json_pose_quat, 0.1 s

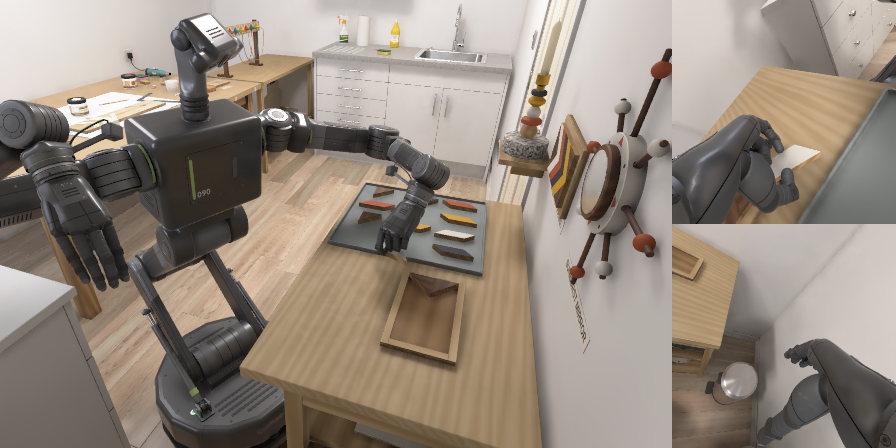R 333 -340 258, 0 0 -100, 100 0 0, 96, tips 15 -12 123, 21 106 124, 4 106 125, -13 107 122, -28 104 102. L 463 252 51, -3 -1 -100, -3 100 0, 13, tips 17 -27 107, 18 -65 108, 6 -44 63, -10 -42 57, -22 -41 51. Base. Camera 964 -464 663, -59 61 -53, 71 71 2
{"right": {"position": [0.333, -0.340, 0.258], "rotation": [0.000, 0.707, 0.707, -0.001], "gripper": 0.096, "thumb": [0.015, -0.012, 0.123], "index": [0.021, 0.106, 0.124], "middle": [0.004, 0.106, 0.125], "ring": [-0.013, 0.107, 0.122], "little": [-0.028, 0.104, 0.102]}, "left": {"position": [0.463, 0.252, 0.051], "rotation": [0.014, 0.013, -1.000, 0.003], "gripper": 0.013, "thumb": [0.017, -0.027, 0.107], "index": [0.018, -0.065, 0.108], "middle": [0.006, -0.044, 0.063], "ring": [-0.010, -0.042, 0.057], "little": [-0.022, -0.041, 0.051]}, "base": [0.000, 0.000, 0.000]}

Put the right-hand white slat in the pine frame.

{"right": {"rotation": [-0.001, 0.707, 0.707, -0.001]}, "left": {"position": [0.522, 0.233, 0.049], "rotation": [0.011, -0.074, -0.997, -0.002], "gripper": 0.000, "thumb": [0.017, -0.030, 0.105], "index": [0.019, -0.059, 0.105], "middle": [0.006, -0.045, 0.063], "ring": [-0.010, -0.042, 0.056], "little": [-0.021, -0.041, 0.051]}}
